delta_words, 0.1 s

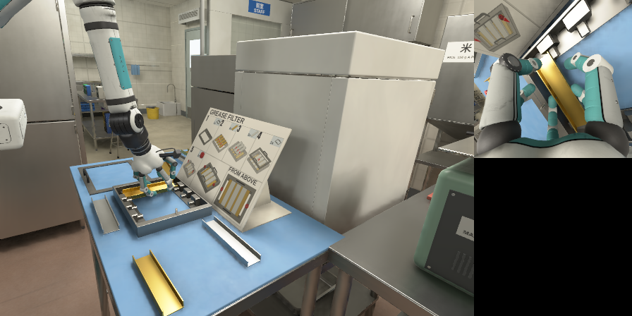R -241 370 817, 21 88 42, -80 40 -45, 70, tips 0 -42 147, 41 -13 147, 25 35 147, -26 35 147, -41 -13 147. Base. Camera 408, 1 32 95, 100 -4 0

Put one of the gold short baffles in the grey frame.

R right 1 away 1 open 2t500494500i505498500m495504499r506504499l495498500 B500500500
